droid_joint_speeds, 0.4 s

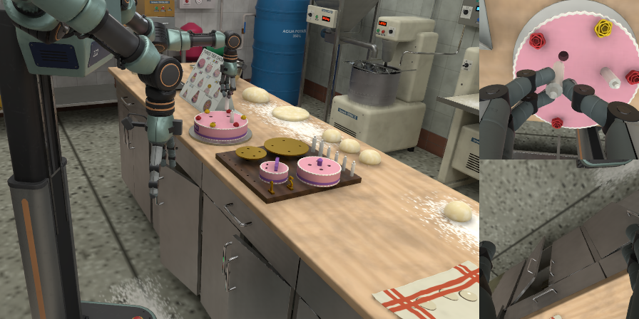R joints -28 119 130 -88 51 137, 358 -361 267, 0 0 -100, 0 100 0, 126, tips 0 -75 146, 12 74 147, -12 74 147. L joints 16 56 65 50 -92 101, 433 642 169, -2 4 -100, 53 -85 -5, 4, tips 0 10 145, 12 -12 147, -12 -11 146. Torso joints 928. Base. Camera 555 -1258 727, -3 91 -41, 100 5 6

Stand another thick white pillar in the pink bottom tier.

[0.05, -0.14, 0.01, -0.07, 0.12, -0.01, 0.00, 0.000, 0.000, 0.000, 0.000, 0.000, 0.000, 0.000, 0.000, 0.000, -0.06, 0.04, 0.07, 0.05, 0.00, 0.05, 1.00, 0.000, 0.000, 0.000, 0.000, 0.000, 0.000, 0.000, 0.000, 0.000, 0.000, 0.001, 0.001, -0.004]
